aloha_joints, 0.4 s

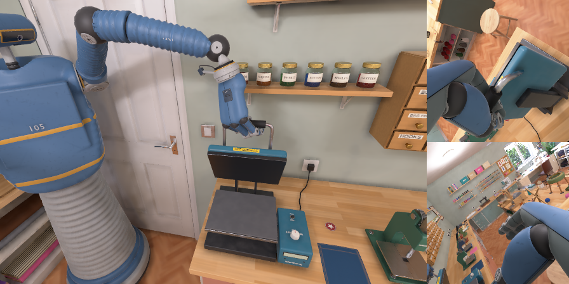R joints 135 51 50 108 -33 -11 40, 713 -87 682, -1 91 -42, 100 2 1, 154, tips 26 -17 196, 37 167 199, 7 168 200, -22 168 194. L joints 123 1 -56 69 -124 54 59, 742 737 496, 0 71 -70, -57 58 58, 0, tips 24 -69 196, 35 -84 200, 7 -81 197, -22 -92 195. Torso joints 505. Camera 1284 240 853, -74 45 -50, 54 84 -4
[2.152, 0.009, -0.978, 1.200, -2.164, 0.936, 1.024, 0.00, 0.024, -0.069, 0.196, 0.035, -0.084, 0.200, 0.007, -0.081, 0.197, -0.022, -0.092, 0.195, 2.352, 0.896, 0.873, 1.886, -0.576, -0.187, 0.693, 1.00, 0.026, -0.017, 0.196, 0.037, 0.167, 0.199, 0.007, 0.168, 0.200, -0.022, 0.168, 0.194, 0.505]

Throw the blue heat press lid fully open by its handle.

[2.156, 0.006, -0.986, 1.213, -2.163, 0.929, 1.024, 0.00, 0.031, -0.098, 0.183, 0.036, -0.061, 0.191, 0.008, -0.076, 0.194, -0.022, -0.086, 0.192, 2.357, 0.896, 0.869, 1.891, -0.577, -0.185, 0.695, 1.00, 0.026, -0.017, 0.196, 0.037, 0.167, 0.199, 0.007, 0.168, 0.200, -0.022, 0.168, 0.194, 0.505]
